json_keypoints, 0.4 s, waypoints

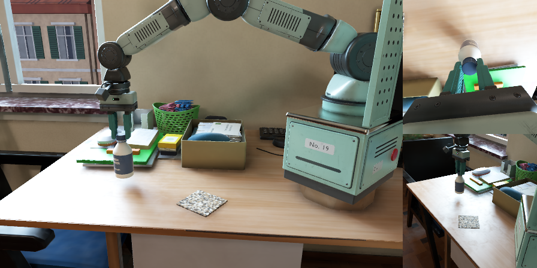R 442 432 155, 0 0 -100, 65 76 0, 29. Camera -352 794 420, 73 -61 -30, -64 -77 0
{"arm": {"points": [442.0, 431.4, 275.3, 426.3, 413.1, 155.2, 458.1, 450.0, 155.3]}}

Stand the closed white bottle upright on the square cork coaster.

{"arm": {"points": [308.4, 376.7, 297.4, 303.0, 368.4, 177.4, 314.5, 385.3, 177.4]}}
